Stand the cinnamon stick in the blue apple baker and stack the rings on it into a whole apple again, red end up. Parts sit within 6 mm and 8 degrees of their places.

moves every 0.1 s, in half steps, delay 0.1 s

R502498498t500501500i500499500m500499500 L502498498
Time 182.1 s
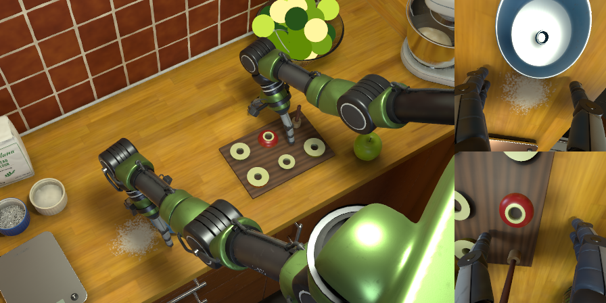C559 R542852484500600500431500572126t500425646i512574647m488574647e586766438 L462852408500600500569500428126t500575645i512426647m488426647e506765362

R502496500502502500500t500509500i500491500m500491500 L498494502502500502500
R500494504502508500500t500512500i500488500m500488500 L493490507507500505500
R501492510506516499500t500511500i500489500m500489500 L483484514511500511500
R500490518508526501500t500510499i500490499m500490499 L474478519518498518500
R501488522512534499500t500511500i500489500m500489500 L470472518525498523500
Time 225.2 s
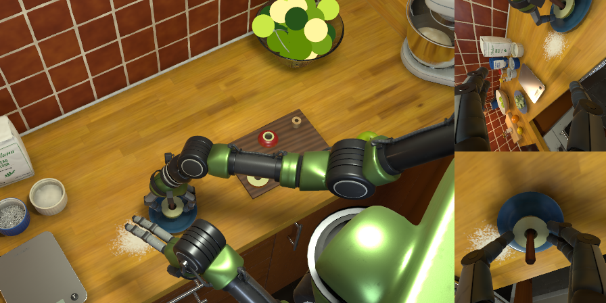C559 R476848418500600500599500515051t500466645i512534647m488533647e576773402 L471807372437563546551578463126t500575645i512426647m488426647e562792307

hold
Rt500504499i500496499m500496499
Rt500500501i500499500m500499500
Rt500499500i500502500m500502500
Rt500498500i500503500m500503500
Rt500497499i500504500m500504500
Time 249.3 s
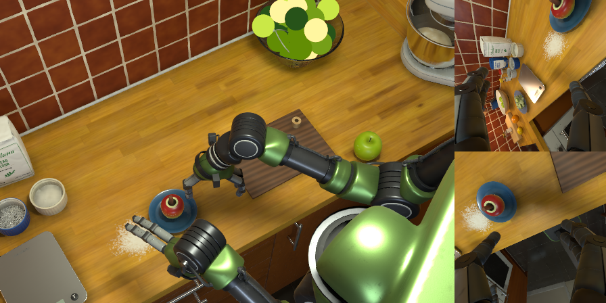C559 R503818413500600500599500515099t500441646i512557647m488558647e601787397 L471807373437563546551578463126t500575645i512426647m488426647e562792307

done
